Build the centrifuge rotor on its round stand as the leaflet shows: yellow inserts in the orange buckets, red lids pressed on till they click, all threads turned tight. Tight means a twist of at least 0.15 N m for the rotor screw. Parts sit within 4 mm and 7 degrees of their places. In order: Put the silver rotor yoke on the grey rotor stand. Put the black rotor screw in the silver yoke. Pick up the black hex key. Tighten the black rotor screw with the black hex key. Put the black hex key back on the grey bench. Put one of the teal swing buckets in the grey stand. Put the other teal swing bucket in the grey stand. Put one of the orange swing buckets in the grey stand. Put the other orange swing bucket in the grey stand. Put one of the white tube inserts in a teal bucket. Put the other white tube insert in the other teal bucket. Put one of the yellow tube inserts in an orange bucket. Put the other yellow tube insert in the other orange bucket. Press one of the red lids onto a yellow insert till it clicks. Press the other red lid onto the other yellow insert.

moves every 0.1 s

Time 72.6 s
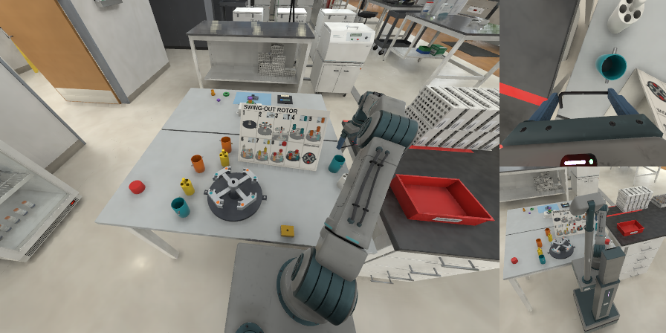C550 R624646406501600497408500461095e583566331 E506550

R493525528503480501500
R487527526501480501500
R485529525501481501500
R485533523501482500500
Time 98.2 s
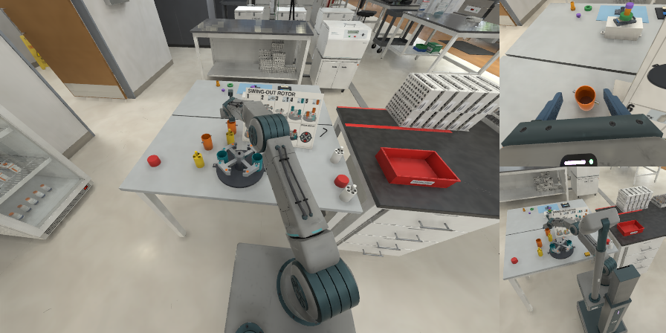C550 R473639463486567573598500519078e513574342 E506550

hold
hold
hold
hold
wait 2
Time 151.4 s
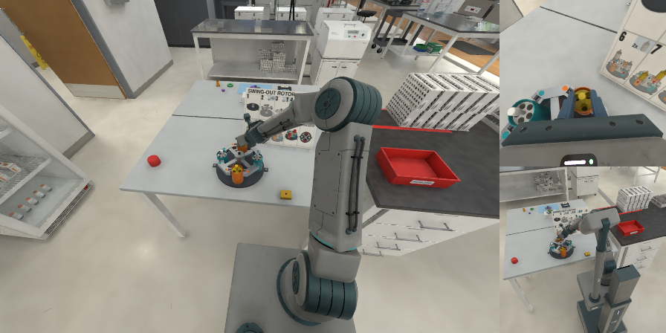C550 R490645414465572560586499552028e547545326 E506550

R502491500500502500500
R507483498500504500500
R520479491499507500500
R536483486499510500500
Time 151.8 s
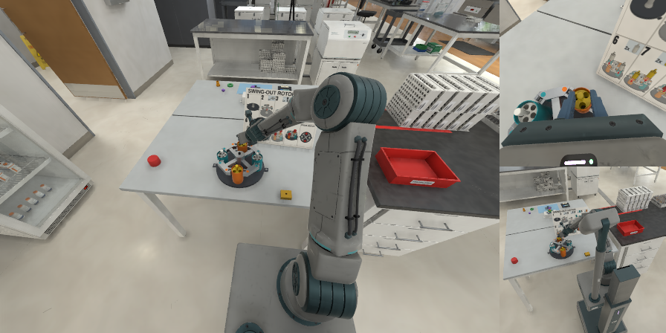C550 R494640413468573561588500547028e545539320 E506550

R548492482499510499500
R552501480499509499500e530491481
R552506479499508500500e536495484
R553508479499508500500
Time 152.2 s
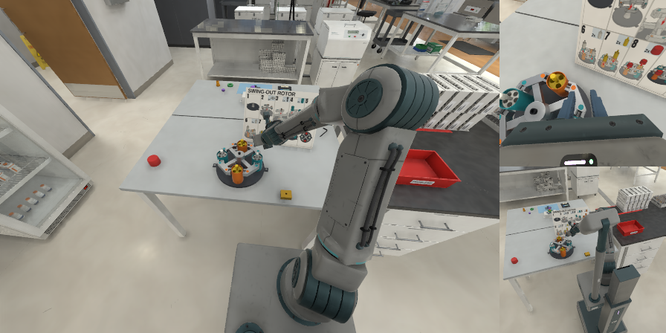C550 R515639405477573564594499534028e556535311 E506550

R553508479499507500500
R553508480499507500500
R553508479499507500500
R552508479499508500500
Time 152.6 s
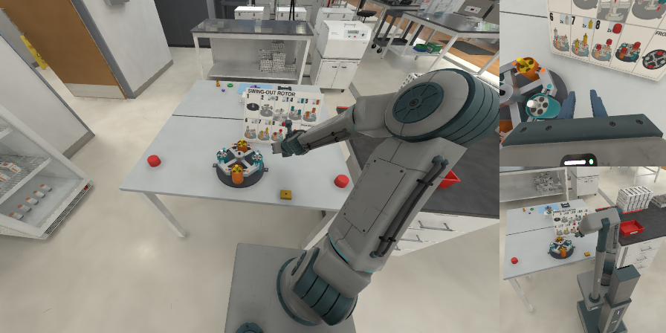C550 R537642396484574565597500524028e571535304 E506550

R552508479499508500500e536505478
R553508479499507500500e539508476
R554508479500507500500e536508475
R552508478500508500540e533508474
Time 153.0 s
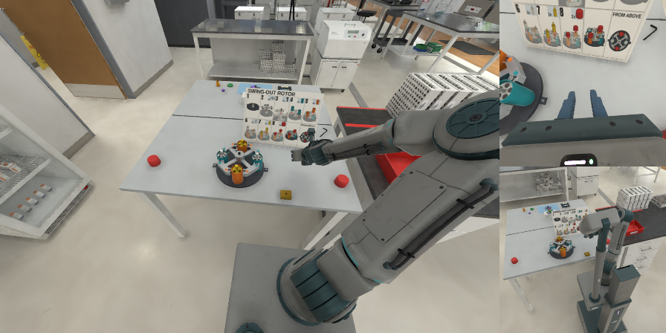C550 R559646387491575566599500513028e586537294 E506550

R552508478499508500540e529508473
R553508478499507500540e527509472
R553508479499507500523e524510471
R553509478499508500500e521509472
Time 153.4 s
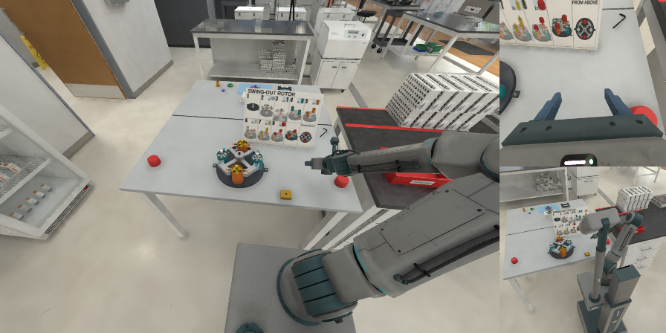C550 R581649377498575566600500503084e598541281 E506550

R553509478499508500500e520510472
R552508478499507500500
R550508479499507500500
R546508481499507500500
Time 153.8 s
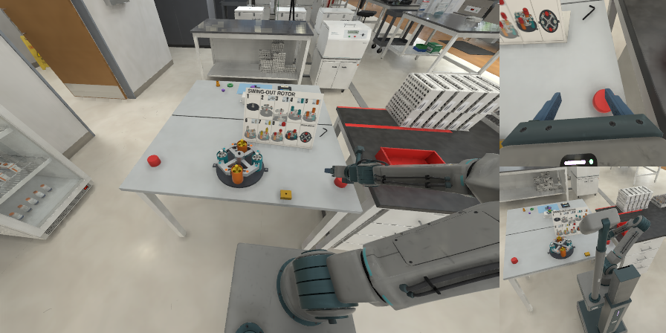C550 R602652368505576564600500492084e605544270 E506550

R535508485500506500500e512509484
R525507490500505499500e511509488
R512504495e505505494
R504501498e501501499
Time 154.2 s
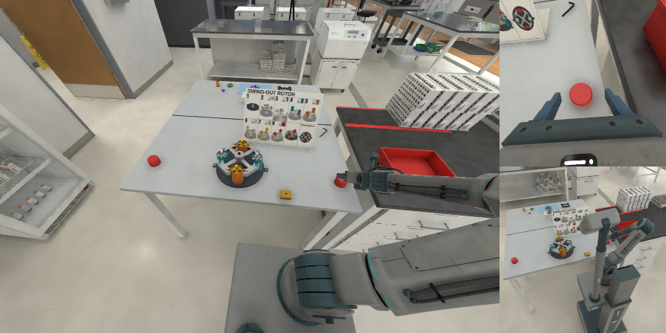C550 R613655364510576564599500485084e609547265 E506550

Re500499500
R500500500
hold
hold
hold
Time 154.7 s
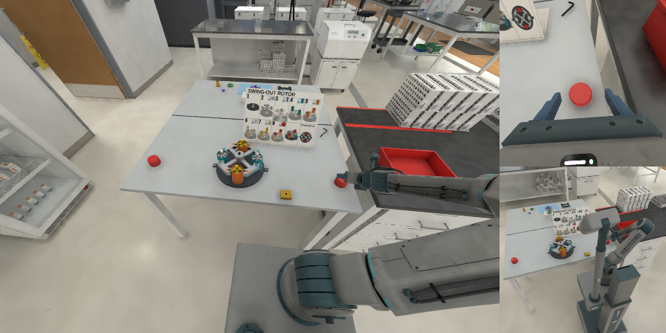C550 R614655363510576564599500485084e609547265 E506550

R499500501
hold
hold
hold
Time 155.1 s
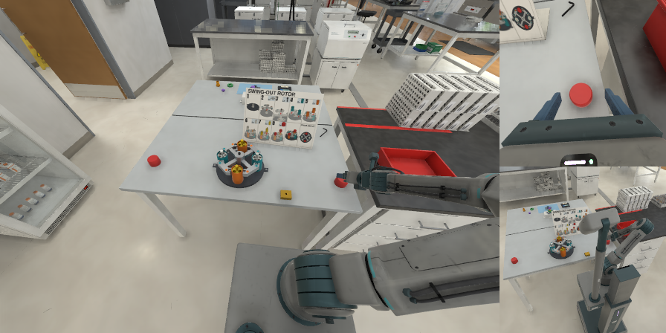C550 R613655364510576564599500485084e609547266 E506550

R498508503
R497516507
R498524509499501501500
R499528509
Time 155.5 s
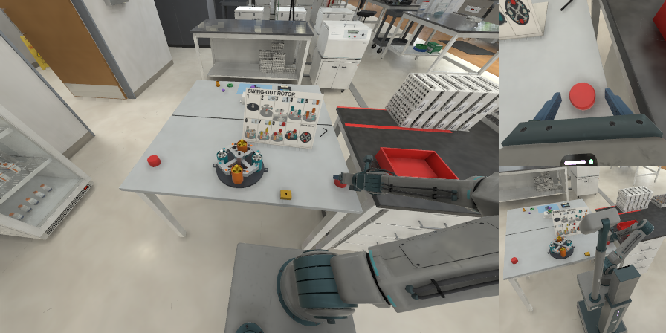C550 R612663367510577563599500484084e614553269 E506550

R499526508500500500500
R500520506
R500511503
hold
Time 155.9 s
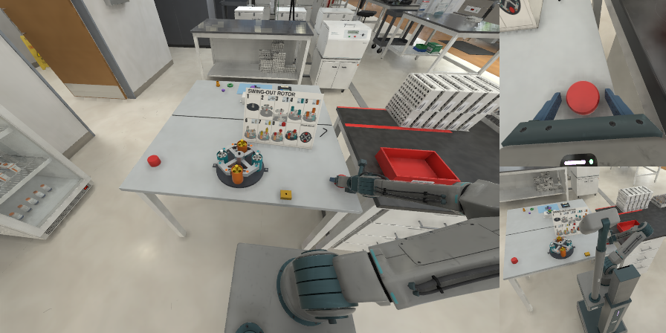C550 R612670369509577564599500485084e620562272 E506550

hold
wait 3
R501499500
hold
hold
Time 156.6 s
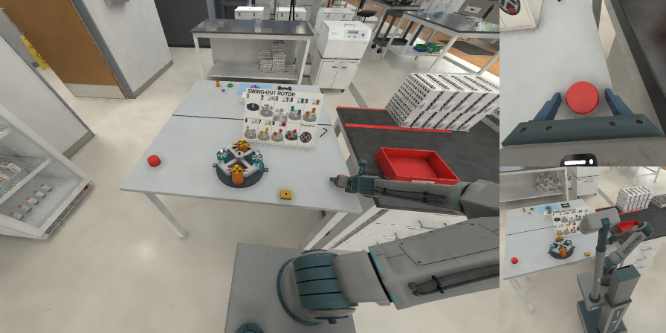C550 R613669369510577564599500485084e620562272 E506550

hold
R500500500500500500460
R500500500500500500460
R500500500500500500460
R500500500500500500490
